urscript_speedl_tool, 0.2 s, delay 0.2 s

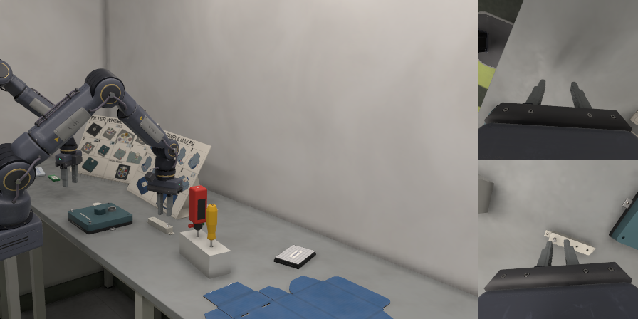R -233 577 1570, -1 100 0, -93 -1 37, 22. L -658 574 1873, 0 100 0, 30 0 95, 50. Base. Camera 651, 1 24 97, 100 -4 0

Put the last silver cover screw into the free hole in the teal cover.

speedl(in_tool([0.000, -0.002, 0.003, 0.00, 0.00, 0.00]), a=5) # right
rq_move(204) # right
speedl(in_tool([0.000, 0.000, 0.000, 0.00, 0.00, 0.00]), a=5) # left
rq_move(138) # left
set_base([0.000, 0.000, 0.00])
